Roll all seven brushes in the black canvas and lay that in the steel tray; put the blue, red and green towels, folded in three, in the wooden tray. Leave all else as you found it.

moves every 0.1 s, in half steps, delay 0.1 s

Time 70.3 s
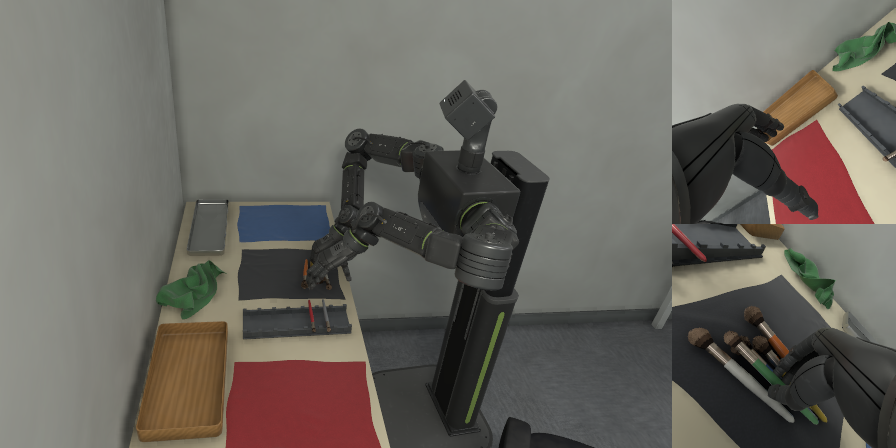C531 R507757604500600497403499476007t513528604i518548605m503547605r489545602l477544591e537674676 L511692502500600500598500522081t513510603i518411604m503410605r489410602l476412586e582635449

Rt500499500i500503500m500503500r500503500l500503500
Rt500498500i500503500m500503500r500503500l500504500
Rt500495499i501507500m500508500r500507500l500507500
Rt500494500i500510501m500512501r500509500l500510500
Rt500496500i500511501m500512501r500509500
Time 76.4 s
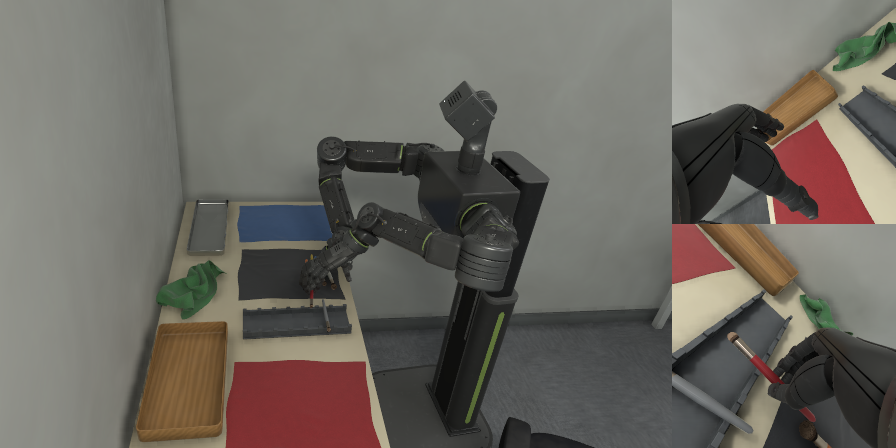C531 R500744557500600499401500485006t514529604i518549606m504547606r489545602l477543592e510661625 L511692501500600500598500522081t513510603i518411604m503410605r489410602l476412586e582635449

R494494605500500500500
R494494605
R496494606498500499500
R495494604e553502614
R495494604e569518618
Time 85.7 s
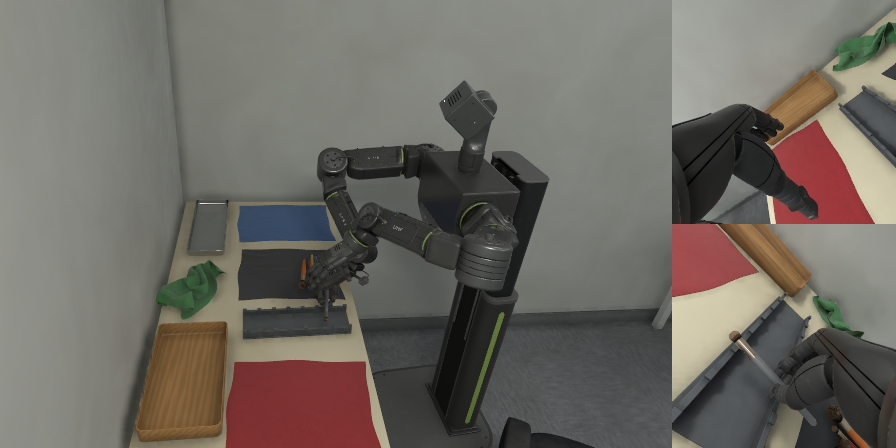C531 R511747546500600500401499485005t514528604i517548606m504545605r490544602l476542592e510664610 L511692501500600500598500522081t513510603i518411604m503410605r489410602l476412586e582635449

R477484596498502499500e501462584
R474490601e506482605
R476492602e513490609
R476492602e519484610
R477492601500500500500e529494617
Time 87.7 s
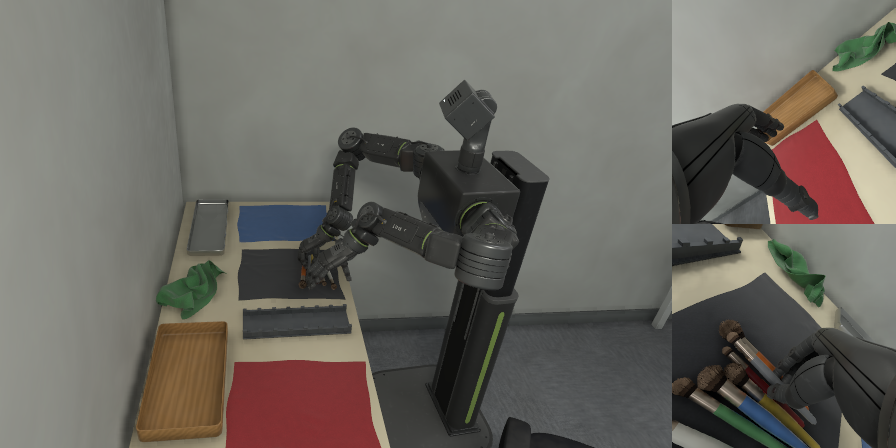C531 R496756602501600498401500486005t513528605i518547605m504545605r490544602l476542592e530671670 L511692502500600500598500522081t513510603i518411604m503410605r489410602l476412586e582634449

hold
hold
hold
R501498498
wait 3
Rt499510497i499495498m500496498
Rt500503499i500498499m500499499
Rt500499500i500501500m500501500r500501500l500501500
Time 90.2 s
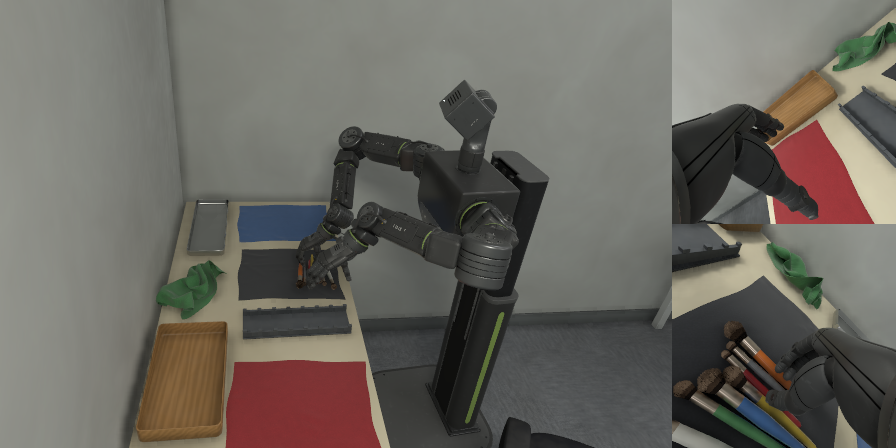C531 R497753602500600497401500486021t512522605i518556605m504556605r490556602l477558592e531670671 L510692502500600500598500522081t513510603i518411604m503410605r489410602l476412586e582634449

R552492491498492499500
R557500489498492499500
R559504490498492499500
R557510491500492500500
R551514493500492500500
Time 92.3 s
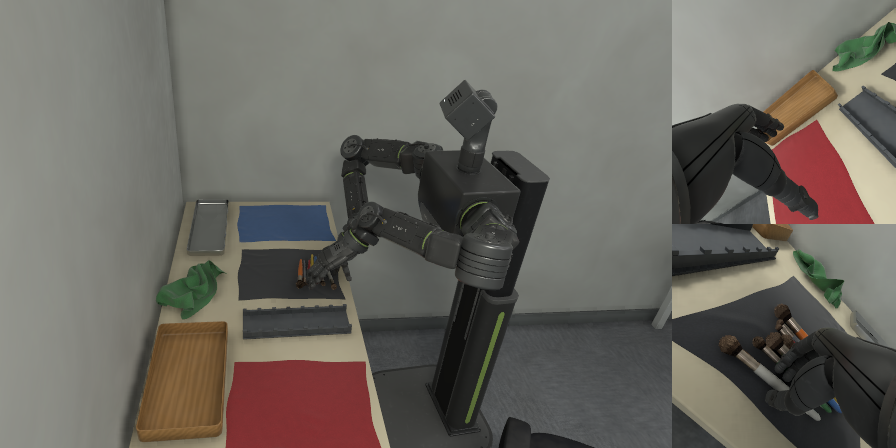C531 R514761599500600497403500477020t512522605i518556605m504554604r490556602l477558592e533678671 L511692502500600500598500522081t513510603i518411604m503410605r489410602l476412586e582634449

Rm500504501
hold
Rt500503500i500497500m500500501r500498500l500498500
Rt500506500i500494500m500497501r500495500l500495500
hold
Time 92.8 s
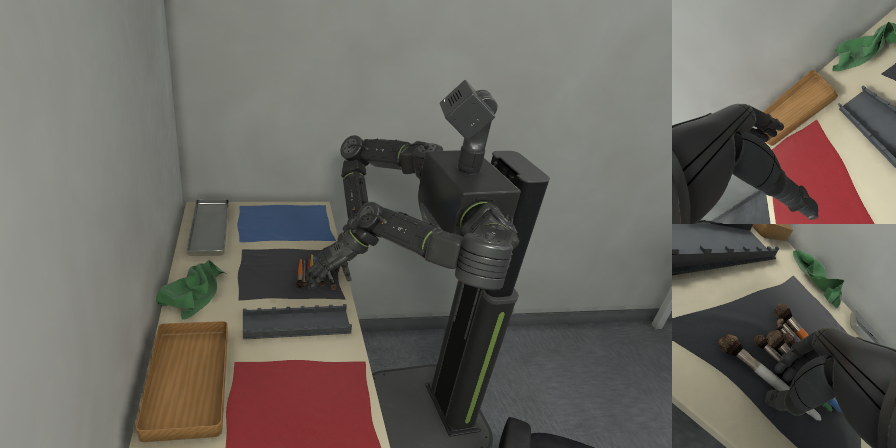C531 R514761599500600497403499477019t512523605i518556605m504554604r490556602l477558592e533678671 L511692502500600500598500522081t513510603i518411604m503410605r489410602l476412586e582634449

Rt500505500i500494500m500496501r500495500l500495500
R502502501t500505500i500494500m500496500r500495500l500495500
Rt500501500i500494500m499500500r500495500l500495500
Rt501505499i500498499m500500499r500494500l500494500
Rt501510496i499496497m500499499
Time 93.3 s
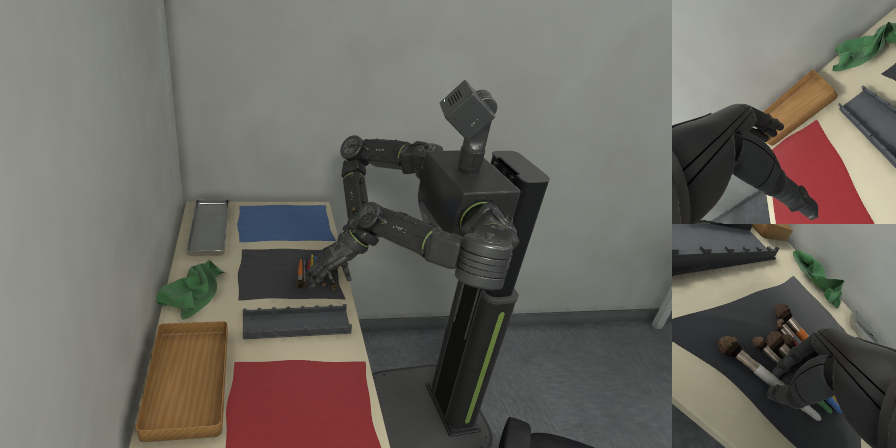C531 R514761599500600497403499477009t512527605i518548606m504549605r490548602l477549592e533678671 L511692502500600500598500522081t513510603i518411604m503410605r489410602l476412586e582634449

Rt502515495i499495497m500498499r500498499
R502502501t501514495r500497499
Ri500493498
Rr500498499
Rt500512496r500497499
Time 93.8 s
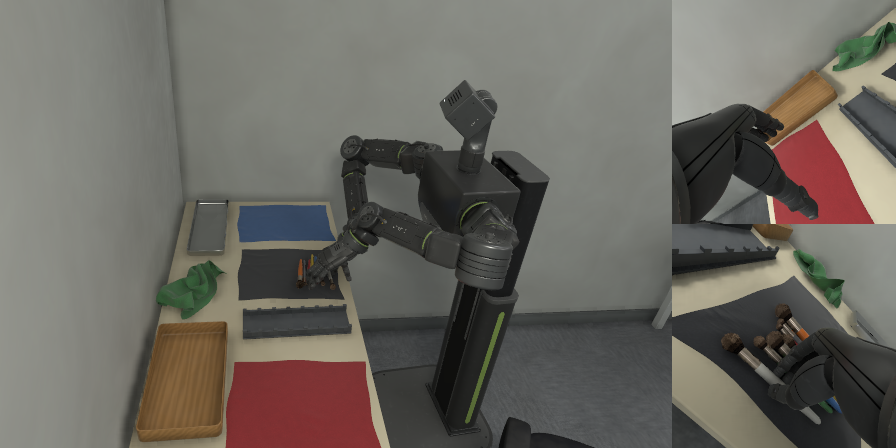C531 R514761599500600497403500477007t513529604i517549605m503549604r489546603l477545592e533678671 L511692502500600500598500522081t513510603i518411604m503410605r489410602l476412586e582634449

hold
hold
R502490501
R502476501
R496462500
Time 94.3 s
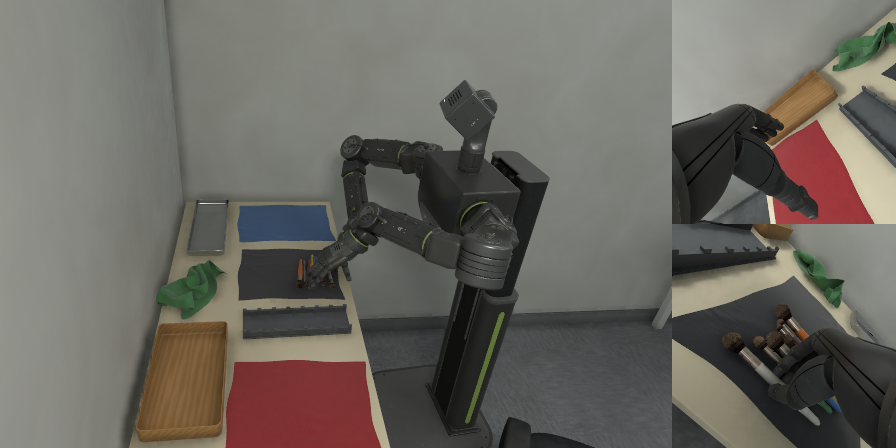C531 R514760599501600497403500477007t513529604i518549606m503549605r489546603l477545592e533678671 L510692502500600500598500522081t513510603i518411604m503410605r489410602l476412586e582634449

R489456499500502500500
R474462498500504500500
R461474497500506500500
R447484497500508500500e483482489
R443492497500508500500r501497498
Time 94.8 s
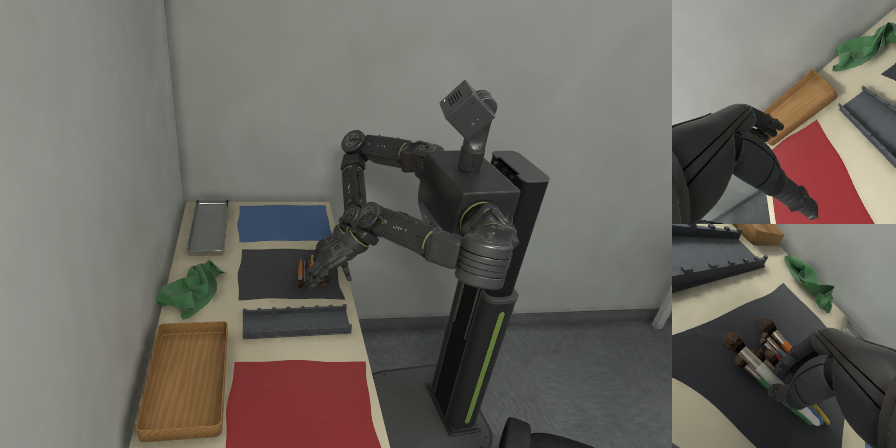C531 R509753598501600497402500479007t513529604i518549606m503549605r489546603l477545592e534674673 L511692502500600500598500522081t513510603i518411604m503410605r489410602l476412586e582634449

R441496496500508500500
R443500497499508502500
R454508498499508502500
R469518499t499512496r500499499
R484524501
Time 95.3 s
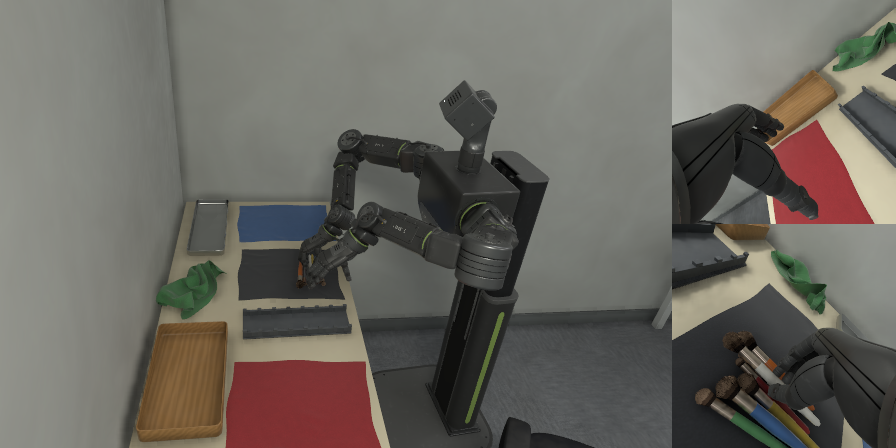C531 R497753598500600496401500485007t513529604i518549606m503549605r490545602l477545592e530673669 L510692502500600500598500522081t513510603i518411604m503410605r489410602l476412586e582635449

R494522499
R500514500
hold
R502502501
hold
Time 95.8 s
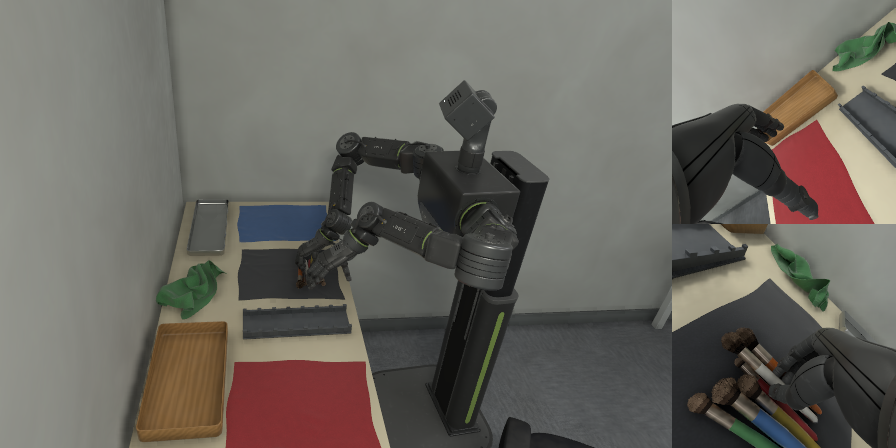C531 R495757598500600496401500486007t512529604i518549606m503549605r489545601l477545592e529675668 L510692502500600500598500522081t513510603i518411604m503410605r489410602l476412586e582635449

hold
Rt500510497m500498500r501500500
Rt500504499i500497499m500499500r501500500
Rt500499500i500501500m500500499r499500500
Rt500499500m500501499r499501500l500501500
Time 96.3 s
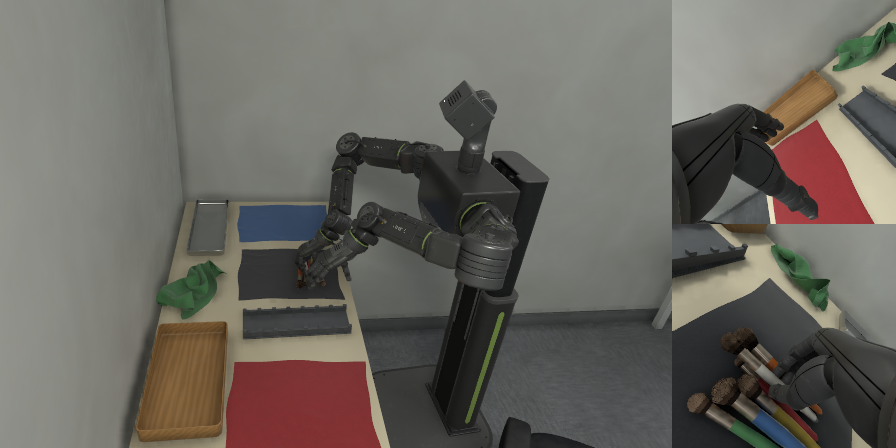C531 R495757598500600496401500486008t512529604i518549606m503550605r490546601l477545592e529675667 L510692502500600500598500522081t513510603i518411604m503410605r489410602l476412586e582635449

Rt500498500i500502500m500502500r499502500l500503500
Rt500498500i500502500m500503501r500503500l500504500
Rt500494500i500507500m500507501r500509500l500509500
Rt500490500i500511500m500511500r501511500l500513500
Rt501488500i500513500m500513500r500515501l500514500
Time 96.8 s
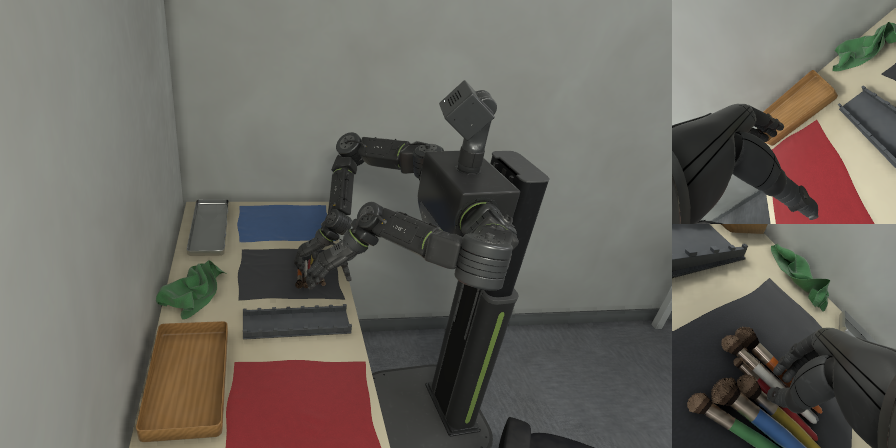C531 R495757598500600496401500486018t512524605i518555606m503555605r489552601l477552592e529675667 L510692502500600500598500522081t513510603i518411604m503410605r489410602l476412586e582635449

Rm500509500r500512501l500511500
Rl500508500
hold
Rt500499500i499501499
hold
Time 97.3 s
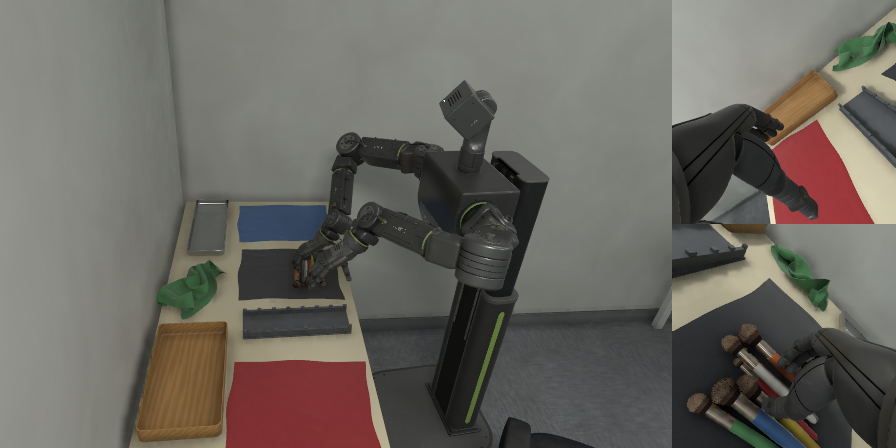C531 R495757598500600496401499486039t513514605i518566606m503566605r489566602l477567592e529675667 L510692502500600500598500522081t513510603i518411604m503410605r489410602l476412586e582635449

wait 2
R503498499
R503486499i501499501
R503472499e498480504
R510456503
R518448505503500499500
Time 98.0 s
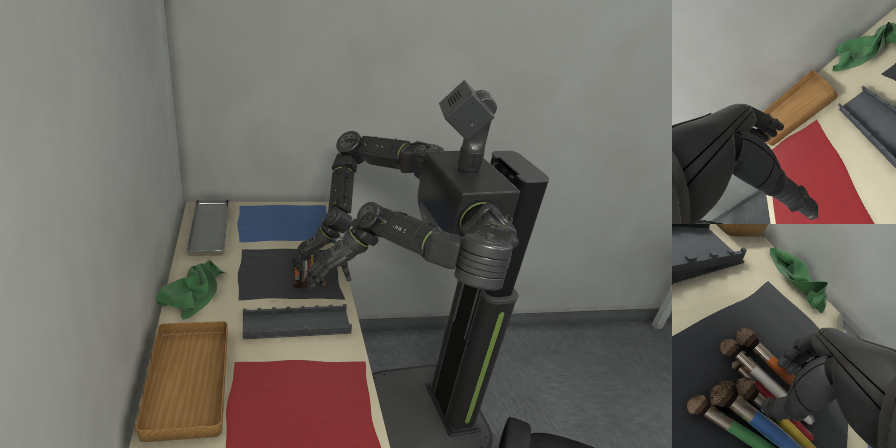C531 R495754598500600496401499486040t513513605i518566606m503566605r489566602l477567592e529674668 L510692502500600500598500522081t513510603i518411604m503410605r489410602l476412586e582635449

R533444506504500500500
R547446509504500500500
R549454510504500500500
R543464509504500500500
R527478505
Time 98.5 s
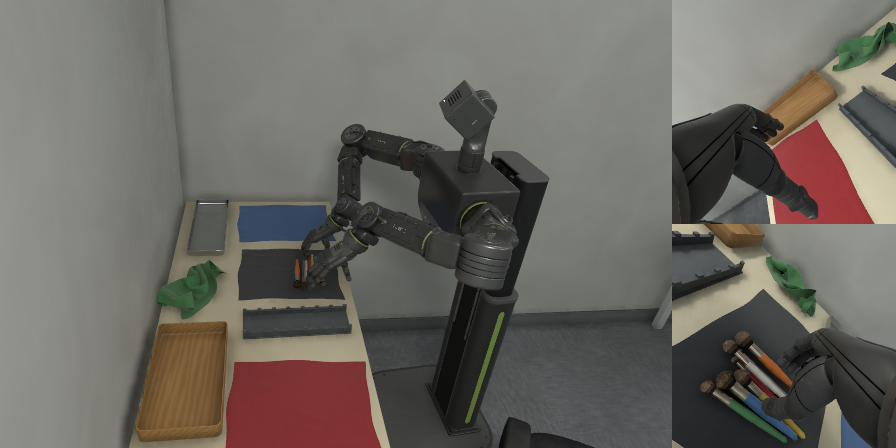C531 R503743599500600499401499486040t513513605i518565606m503566605r489566602l477567592e533669673 L511692502500600500598500522081t513510603i518411604m503410605r489410602l476412586e582635449

R514490503
hold
hold
hold
B500497499
B500487494
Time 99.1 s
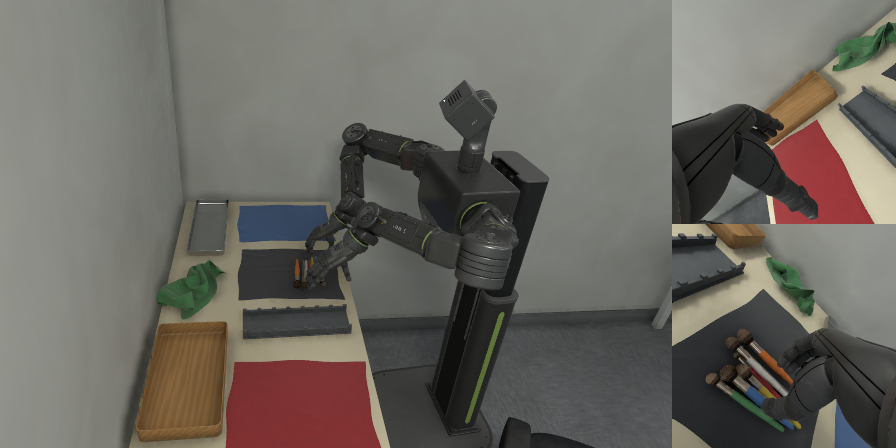C531 R505741600500600500401500486040t513513605i518565606m503566605r489566602l477567592e534668674 L510692502500600500598500522081t513510603i518411604m503410605r489410602l476412586e582635449

B499472486
B498459480
R499502515 B498455478
B499459480
B499471486
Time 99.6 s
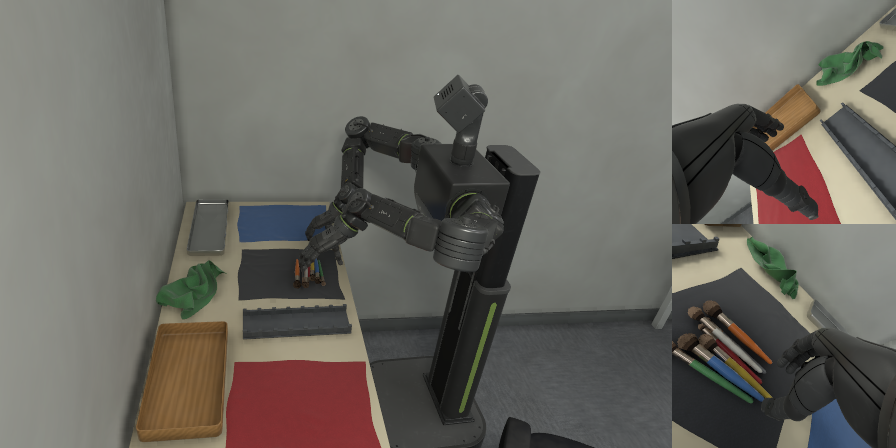C531 R504741622500600500400500491040t513513605i518565606m503566605r489566602l477567592e537668694 L504692523500600500599500516081t513510603i518411604m503410605r489410602l476412586e572634467

B499487494
hold
hold
hold
hold
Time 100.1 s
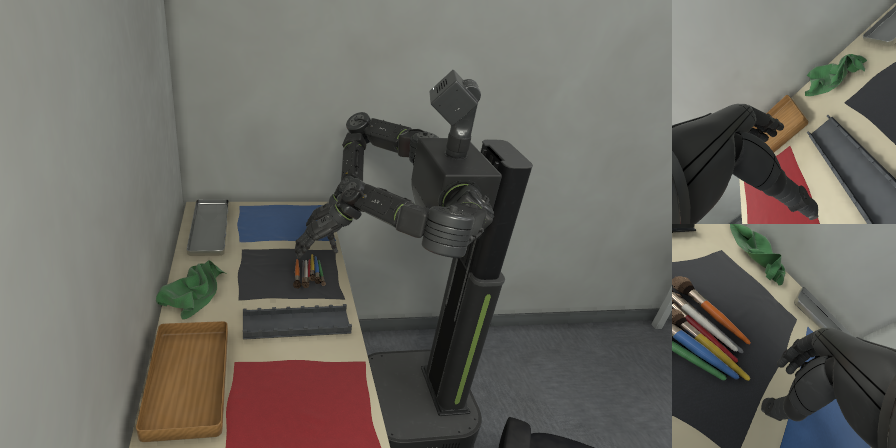C531 R505741630500600500400500494040t513513605i518565606m503566605r489566602l477567592e538668702 L502692532500600500599500514081t513510603i518411604m503410605r489410602l476412586e569635474

hold
hold
hold
hold
R504500497 L507510508t500495501i500505501m500506500r500506500l500504502
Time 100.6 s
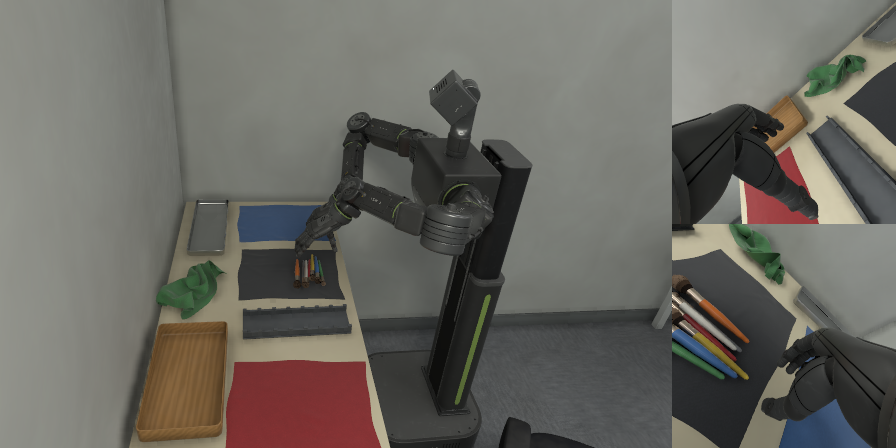C531 R504741632500600500400500494040t513513605i518565606m503566605r489566602l477567592e539668703 L502692533500600500599500514081t513510603i518411604m503410605r489410602l476412586e569635475

R504502500500498500500 L509524525t500489501i500511501m500511500r500511500l500508504
R506506501 L515544544t500489501i500513501m500512500r500512500l500508504
R509508500500496500500 L519560558t500488500i500511500m500512500r500512500l500506503
R512508499500496500500 L526574568t500489500i500511500m500512500r500512500l501508502
R513508498500496500500 L527580573t500489500i500509500m500511500r500510500l501510502e422522549
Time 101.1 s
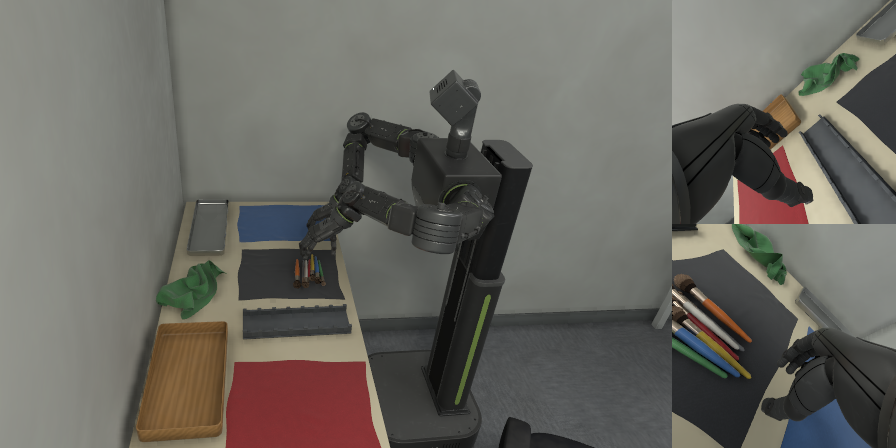C531 R505742631500600500400500492040t513513605i518565606m503566605r489566602l477567592e539669703 L504699539500600500599500514061t513498605i518425606m503424605r490424602l476420590e563635478

R514508498500496500500 L530582577t500488500m500503500l500508501e417526563
R514510498500496500500 L529582578t500499500i500501500m500501500r500501500l500502500e416534569
R513510498500496500500 L529582578t500497500i500503500m500502500r500501500l500502500e418530579
R513510498500496500500 L528582576t501483496i500512498m500508499l500502500e421528590
R514512496500496500500 L526582570t500500499i500501500m500502500e428524593
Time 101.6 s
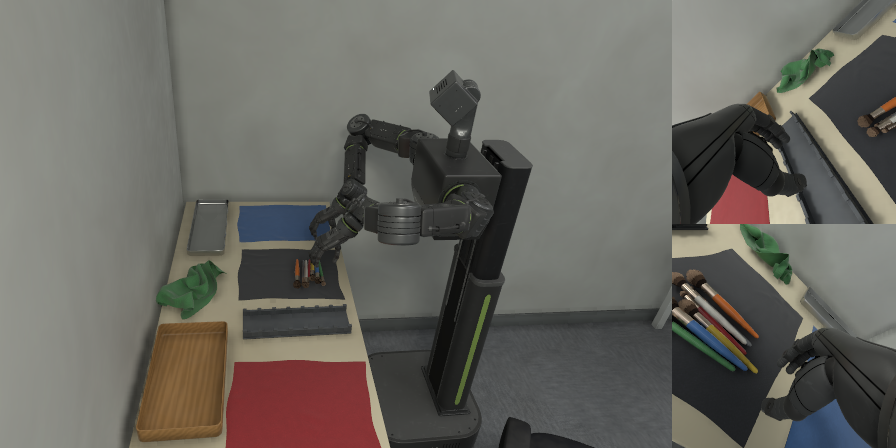C531 R508744631500600500401500489040t513513605i518565606m503566605r489566602l477567592e539670703 L509717556500600500599500514041t513487605i518434606m503433605r490433602l477430592e545641492

R514514496500496500500 L525582565t500505500m500499500e437530594
R514518496500496500500 L524580558e448542586
R514520496 L521578550e459556573
R514524496 L522578541e469568558
R514526496 L518576534e478570547
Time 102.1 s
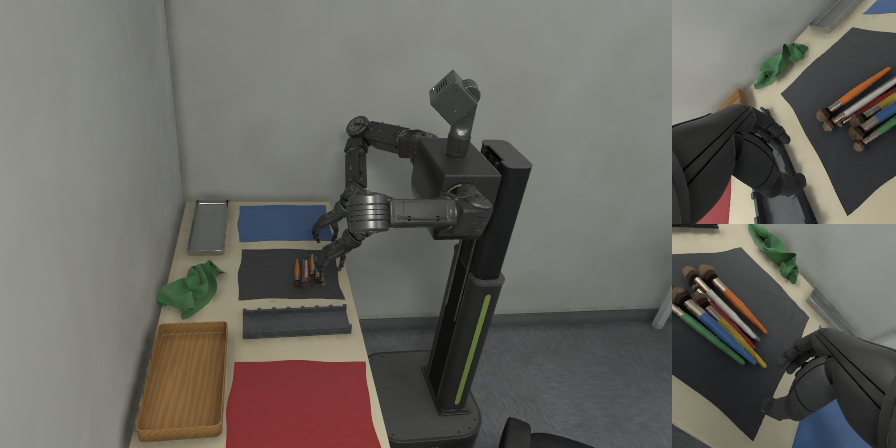C531 R510748631500600500401500486040t513513605i518565606m503566605r489566602l477567592e539672702 L514736571500600500599500514039t513487604i518435606m503434605r490434602l477432592e531649512

R514528496 L517576527502500501500
R514530496 L516574522e493578526
R513532498 L513568518
R510532498 L510560512
R505532498 L508548506
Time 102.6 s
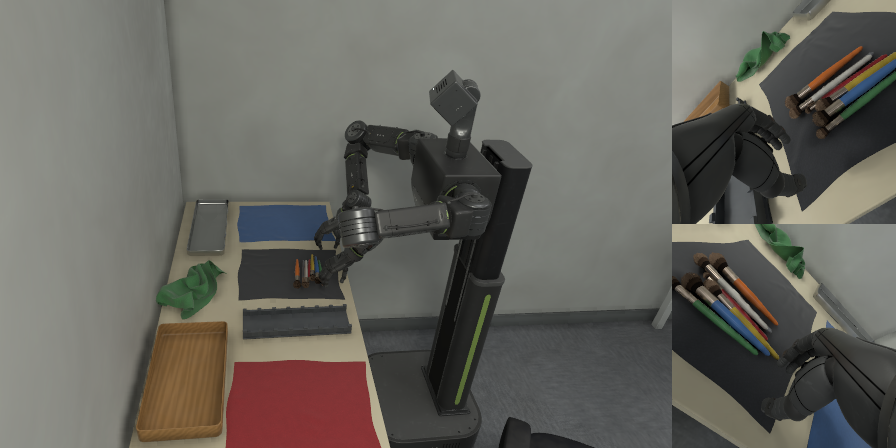C531 R513755630500600500401500486040t513513605i518565606m503566605r489566602l477567592e538676701 L517753577500600500599500514040t513487604i518435606m503434605r490434602l477432592e527666520

R504528497 L505536503
R504526497 L503528499
R503522499 L501522498
R503514499 L503514499
L503506499
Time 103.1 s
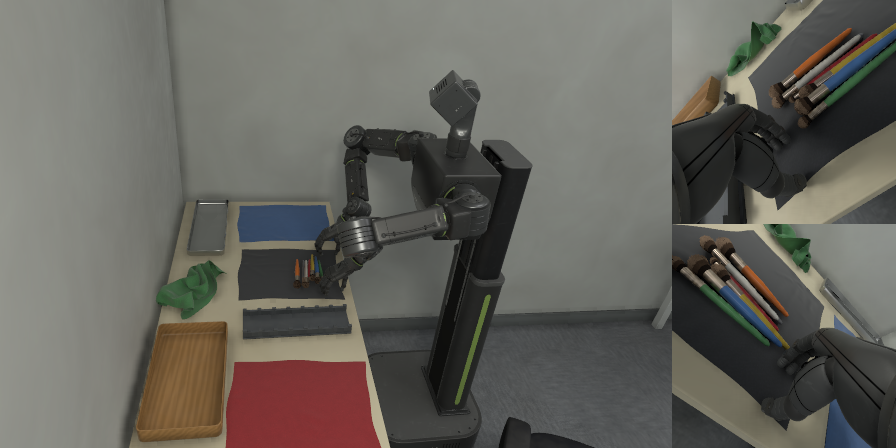C531 R513761630500600500401500486040t513513605i518565606m503566605r489566602l477567592e537680699 L518761578500600500599500514040t513487604i518435606m503434605r490434602l477432592e528673522

hold
Ri499500500
hold
Rt500503500i500497500m500497500r500497500l500499500 Lt500497501i500503500m500502501r500503500l500502500
Rt500505500i500494500m500495500r500495500l500497500 Lt500495500i500505500m500505500r500505500l500504500
Rr500494500 Lr500505500l500504500
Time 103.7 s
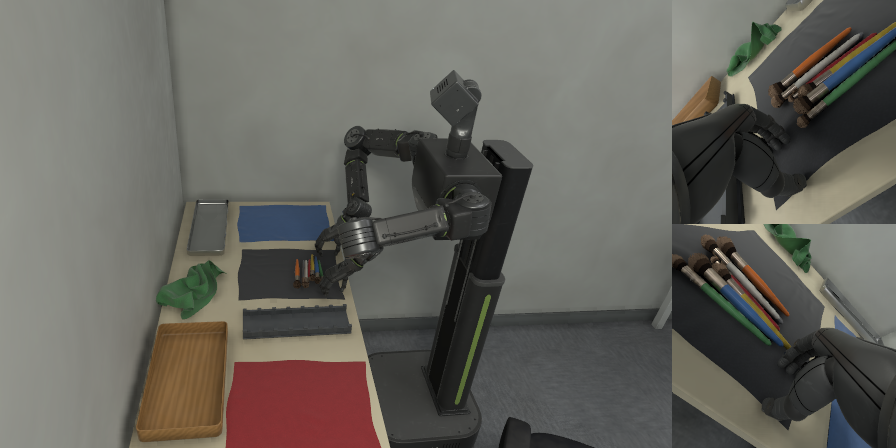C531 R513761630499600500401499486038t512514605i518565606m503565605r489565602l477567592e537680699 L518761578499600500599501514039t513487605i517435605m503435605r490435602l477433592e528674522

Rt500505500i500494500m500495500r500494500l500497500 Lt500495500i500506500m500505500r500505500l500504500
Rt500505500i500494500m500495500r500494500l500497500 Lt500496500m500505500r500505500l500504500
Rt500505500i500494500m500495500r500494500l500497500 Lt500496500i500506500r500505500l500504500
R502506501t500505500i500493500m500495500r500494500l500496500 Lt500495500i500506500m500505500r500505500l500505500
Rt500505500i500493500m500495500r500494500l500496500 Li500506500m500505500r500505500l500505500
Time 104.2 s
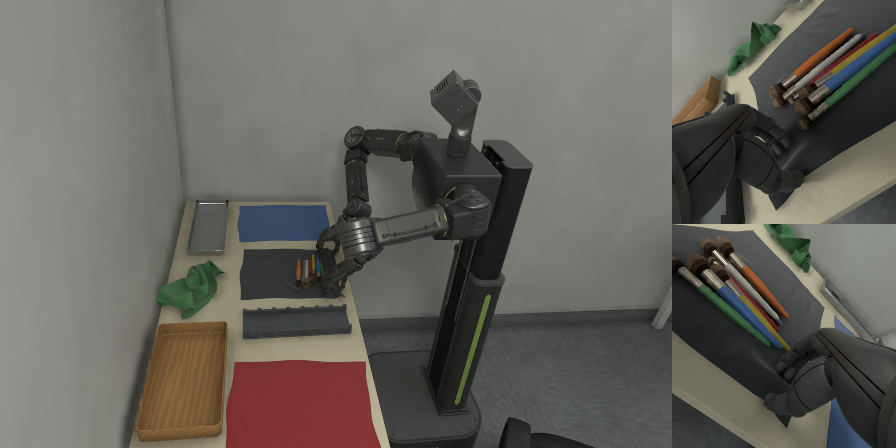C531 R513761630499600500401499486026t512519605i518558606m503557605r489555603l477562592e537680699 L518761578500600500599500514027t512482604i517441606m503442605r490443602l477440592e528674522

Rt500506500i500493500m500495500r500494500l500496500 Lt500495500i500506500m500505500r500505500l500505500
Rt500506499i500492499m500495500r500494500l500495500 Lt500495500i500507500m500505500r500505500l500505500
Rt500506499i500492499m500495500r500494500l500495500 Lt500495500i500507500m500505500r500505500l500506500
Rt500506500i500493500m500495500r500494499l500494500 Lt500495500i500508499m500505500r500505500l500506500
Ri500495500m500495500r500494499l500494500 Lt500495500i500508499m500505500r500505500l500506500
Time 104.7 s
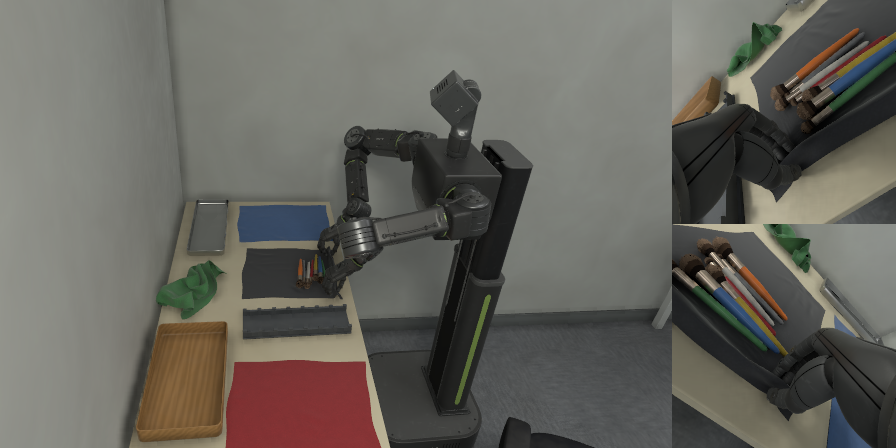C531 R513761630499600500401499486010t512525604i518548605m503549605r489546603l476555592e537680699 L518761578499600500599501514013t512475605i517448606m503450605r490451602l476449592e528674522

Rt500505500i500494499m500495500r500494500l500494500 Lt500495500i500507499m500505500r500506500l500506500
Rt500506500i500494499m500495500r500495500l501494500 Lt500495500i500506500m500505500r500506500l500506500
Rt500506500i500495499m500495500l501494500 Lt500494500i500505500m500505500r500506500l501506500
Rt500506500i500496499m500495500l501494499 Lt500494500i500506499m500505500r500505500l501505500
Rt500508500m500496500l500494499 Lt500493499i500505498m500505500
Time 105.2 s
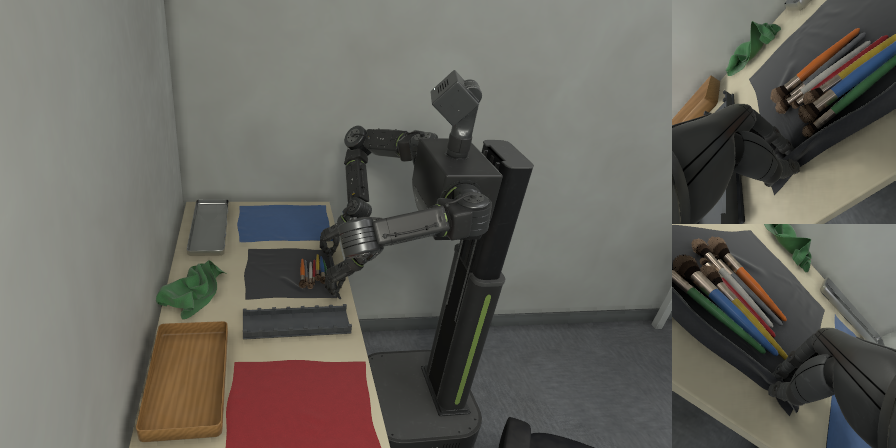C531 R514761630500600500401500486000t513530606i518542605m503541605r489538602l477545592e537680699 L519761578500600500599500514000t512470605i518457606m503458605r489460603l477458592e528674522

Rt500509499 Lt500491499
Rt502520493i498490496m501495497 Lt501487496i499506498m500502498
Rt504535485i497483492m502491495 Lt503472489i498513494m501506496
Rt506544476i496478488m502488493 Lt505461479i497520490m501510494
Rt506543476 Lt506459476i497522488m501511494
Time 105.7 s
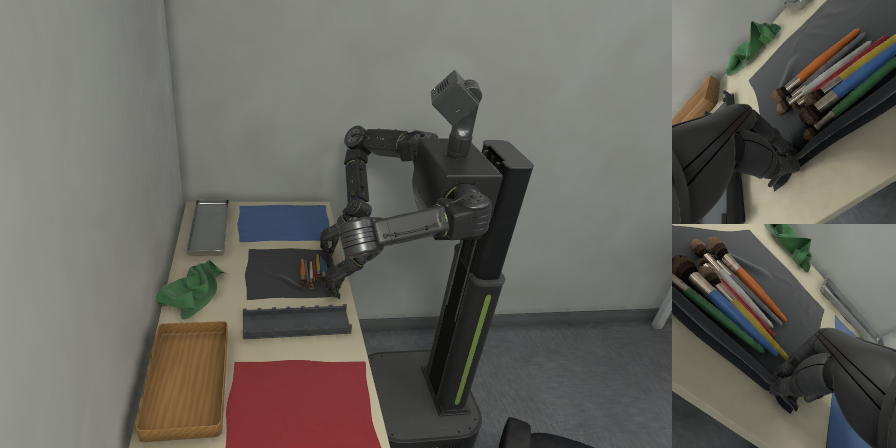C531 R513761630500600500401500486000t512533606i518541605m502539606r489538602l477540591e537680699 L518761578500600500599500514000t513469606i518459605m504460605r490462603l477460592e528673522

hold
hold
hold
R498498499e495494497 L499498497e499492506
R494492499 L497490496
R492484498 L495484497
